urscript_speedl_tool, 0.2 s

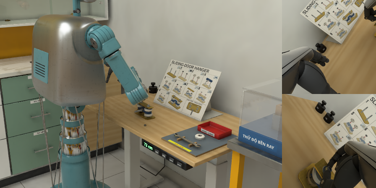R 2 682 1963, 1 100 -2, 65 1 76, 1, tips 18 34 106, 19 57 107, 7 44 68. L -160 606 2174, 0 100 0, -96 0 -28, 96, tips 15 12 123, 21 -106 124, 4 -106 125. Base. Camera 749, 0 31 95, 100 0 0

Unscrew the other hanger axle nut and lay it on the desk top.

speedl(in_tool([0.005, 0.005, 0.001, 0.01, -0.01, -2.10]), a=5) # right
rq_move(255) # right
set_thumb([0.000, 0.000, 0.000]) # right
set_index([0.000, 0.000, 0.000]) # right
set_middle([0.000, 0.000, -0.007]) # right
speedl(in_tool([0.000, 0.000, 0.000, 0.00, 0.00, 0.00]), a=5) # left
rq_move(0) # left
set_thumb([0.000, 0.000, 0.000]) # left
set_index([0.000, 0.000, 0.000]) # left
set_middle([0.000, 0.000, 0.000]) # left
set_base([0.000, 0.000, 0.00])
